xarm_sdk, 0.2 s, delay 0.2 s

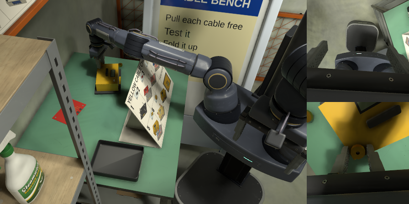R 176 -802 81, 0 0 -100, 92 38 0, 32. L 437 90 510, 0 0 -100, 0 -100 0, 110. Base. Camera 828 98 987, -52 -42 -74, -66 75 4
right.set_servo_cartesian([175.6, -801.7, 81.2, 179.9, -0.1, 112.6])
right.set_gripper_position(248)
left.set_servo_cartesian([436.7, 90.4, 510.1, -179.9, 0.1, 0.0])
left.set_gripper_position(850)
base.move(0.0, 0.0, 0.0)

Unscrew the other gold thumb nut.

right.set_servo_cartesian([174.9, -801.1, 82.0, 179.9, -0.2, 119.1])
right.set_gripper_position(0)
left.set_servo_cartesian([436.8, 90.3, 510.1, -179.9, 0.1, 0.0])
base.move(-0.1, 0.0, 0.0)
